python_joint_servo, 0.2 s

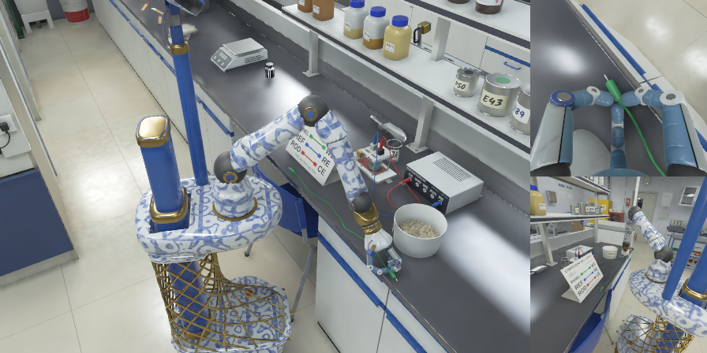R joints 2 47 -25 110 -130 5 -10, 548 -279 835, 34 -47 -81, -46 67 -58, 10, tips 0 -16 132, 13 6 131, -8 3 132. Torso joints 536. Base. Camera 118 -1221 2022, 3 78 -62, 100 -8 -5
arm.servo_j([0.029, 0.819, -0.434, 1.928, -2.272, 0.089, -0.177])
arm.gripper.move(0.010)
arm.move_thumb(0.000, -0.016, 0.132)
arm.move_index(0.013, 0.006, 0.131)
arm.move_middle(-0.008, 0.003, 0.132)
torso.move(0.536)
base.move(0.000, 0.000, 0.000)

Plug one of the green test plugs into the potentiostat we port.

arm.servo_j([0.019, 0.805, -0.448, 1.933, -2.271, 0.078, -0.185])
arm.gripper.move(0.000)
arm.move_thumb(0.000, -0.013, 0.130)
arm.move_index(0.008, 0.004, 0.129)
arm.move_middle(-0.005, 0.003, 0.130)
